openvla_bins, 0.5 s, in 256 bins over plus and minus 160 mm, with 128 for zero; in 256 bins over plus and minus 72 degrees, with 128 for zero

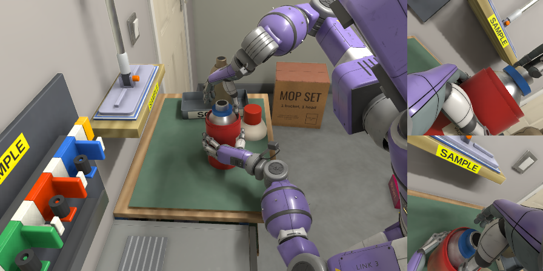R 52 -91 927, 5 78 62, -81 -33 48, 83, tips 15 -3 124, 21 95 126, 4 96 126, -13 96 121. L 63 -5 997, -16 -61 77, 99 -14 9, 96, tips 17 13 123, 21 -107 124, 4 -105 125, -13 -105 121. Base. Camera 1575, -5 -78 -63

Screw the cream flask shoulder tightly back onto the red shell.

147 87 131 128 123 124 222 128 128 128 128 128 128 128 128 128 128 128 128 128 128 128 128 128 128 235 125 130 128 128 128 128 129 130 128 128 128 128 128 128 128
